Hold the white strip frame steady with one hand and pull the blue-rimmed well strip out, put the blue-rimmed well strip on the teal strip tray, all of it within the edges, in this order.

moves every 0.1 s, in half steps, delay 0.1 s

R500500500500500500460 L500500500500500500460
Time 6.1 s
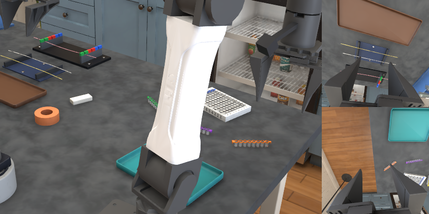C528 R556589427498600499412499548075 L413598533499600498412500547075

R491504523501502498460 L526498495497500493460
R477508556505506496460 L569496486493498484460
R466514582509510494460 L602496483491496476460
R464516593510512492475 L617500478491496473474
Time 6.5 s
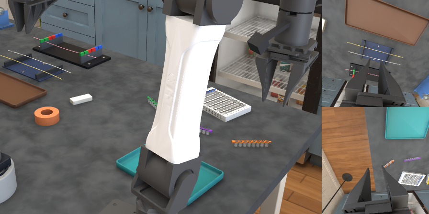C528 R553590433500600501413499550022 L421597531506600495412507547016

R465518596510512492500 L619502479491496473500
R465520596510510492500 L620502480491496473500
R466522599510510492500 L622502481490496470500
R469522601510512492500 L621504478490496470500
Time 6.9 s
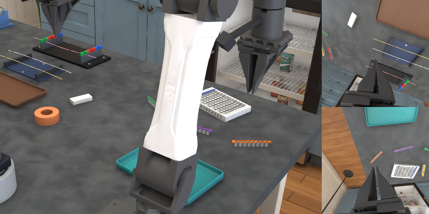C528 R546593450505600507417500556006 L442597528523597490414525543000

R471520602510512492500 L621506478489496472500
R470520599508512491500 L622508481491496473500
R471522597508510491500 L622510481491498473500
R473524598510510492500 L620512477490498470500
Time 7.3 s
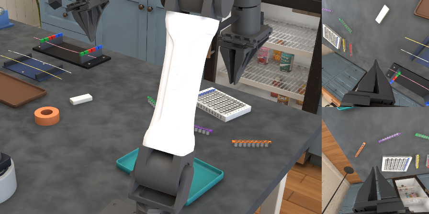C528 R541597469511599512422501563006 L465598524541590485419543539000

R477528599510510492500 L620516477490496470500
R482530599510512492500 L619516479489496472500
R484534598508512491500 L619520479489496472500
R489536599510512492500 L619524479489498472500
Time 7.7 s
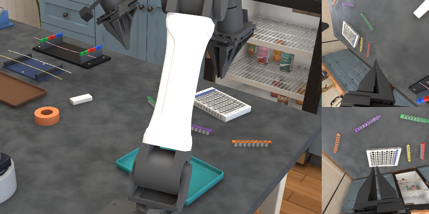C528 R537602487517597518427501568006 L487601520557580480428560534000

R497540597510510492500 L617528478489498472500
R505544595510510492500 L620532477490498470500
R514544584507510493500 L614536474489496472500
R520540566506508494500 L610540469489496472500
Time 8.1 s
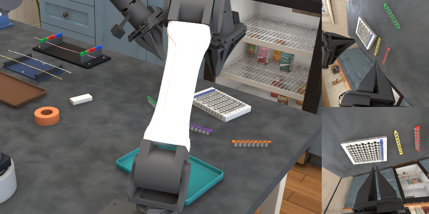C528 R537609505524594523432500573006 L509606516571566477440575528000

R520530540502506497500 L596540470491498476500
R506518518 L576540471492498479500
L550530479495500485500
hold
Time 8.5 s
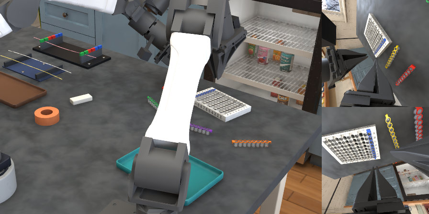C528 R540614512527593524434500575006 L525613512581553476451584522000

hold
L502506497498500499500
hold
hold
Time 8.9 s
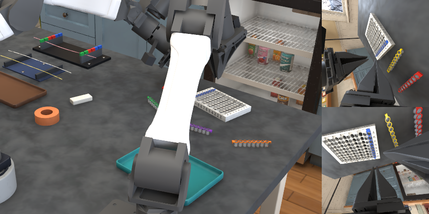C528 R540614512527593524434499575006 L527614511582551476453586522000

hold
R501506498500502500500 L501504494
R499514497502502501500 L506512490495502501500
R498524496503502502500 L508520486492502502500
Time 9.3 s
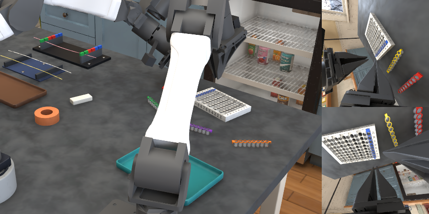C528 R540614513527593525434499575006 L527614511582551475453586522000

R497524498506502501500 L512526484490504501500
R496518502508502502500 L511524481490504501500
R500506504509502501500 L508518486
L504510490496500500500
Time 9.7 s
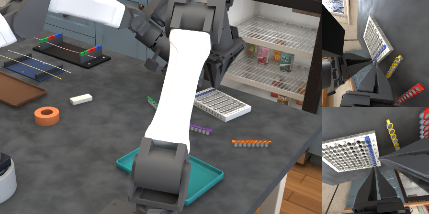C528 R539620512525593526435497576006 L529618508581550471453586518000

hold
hold
hold
hold
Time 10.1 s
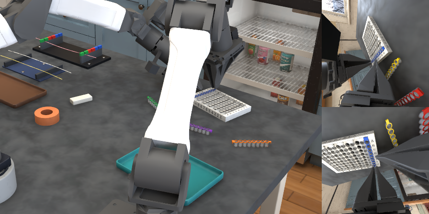C528 R539620512526593527435496576006 L529619508582550471453587517000

R503494502 L503504495
R505492503 L503510495
R507492504 L503514495
R506490506 L503516495
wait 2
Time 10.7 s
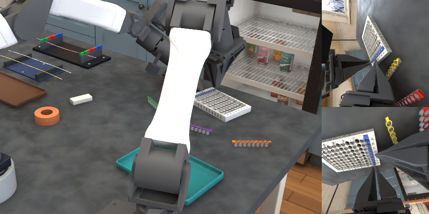C528 R540619512526593528435496576006 L530620508582550471454587518000

R503502499
hold
L500514493
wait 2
R501516498 L487546494497500512500
R501528498 L475578494496496521500
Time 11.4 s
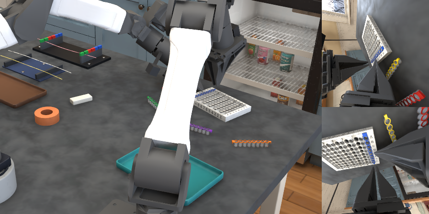C528 R540619513526592528435495576006 L530620508582550472454587518000

R502528497 L467604489496496530500
L457630490495494539500
L455634489494494541500
hold
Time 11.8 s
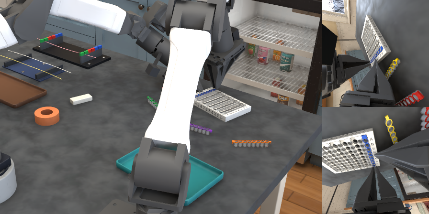C528 R540621513526592528435495576006 L529621509582551473453586518000

L455634489492494540500
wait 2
R499512495 L455632489
R493514489496500502500
R487534471486500508500 L453634492
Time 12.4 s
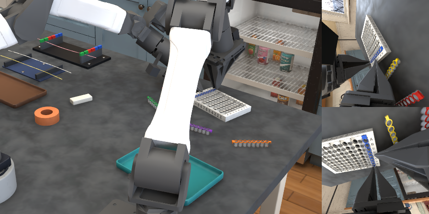C528 R539621513526592529435495576006 L530621508582551472452586518000

R475560452474498512500
R465582434464496518500
R457602417454496521500
R455604416453496520500
hold
R455602416
R455602416454496521500
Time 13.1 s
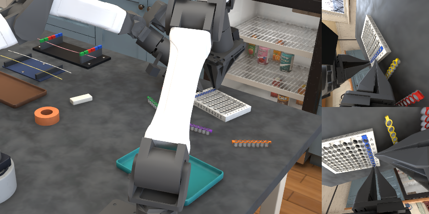C528 R538622512525593527435495575006 L530621509582551473452586518000

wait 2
R450598413453494523497
R448596412
R452596414
hold
R452596414
